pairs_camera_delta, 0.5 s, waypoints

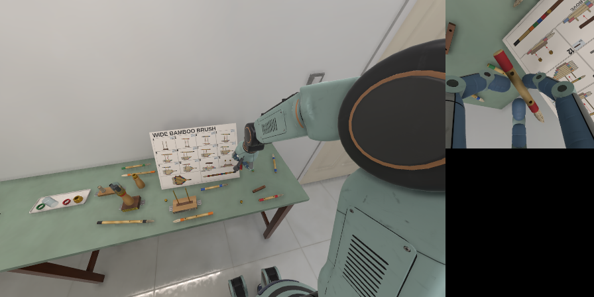R 87 50 688, -10 38 92, -45 -84 30, 21, tips 0 -21 132, 11 6 147, -19 10 132. Base. Camera 698, 0 -72 -70

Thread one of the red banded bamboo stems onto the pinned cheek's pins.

position x=-79 y=+35 z=-57 rotation rx=+0.6 ry=-14.8 rz=-25.3 grip=-15 thumb thumb_x=+0 thumb_y=+0 thumb_z=+1 index index_x=-5 index_y=-4 index_z=-2 middle middle_x=+1 middle_y=+1 middle_z=+0 | base forward=+0 left=+0 turn_left=+0.0
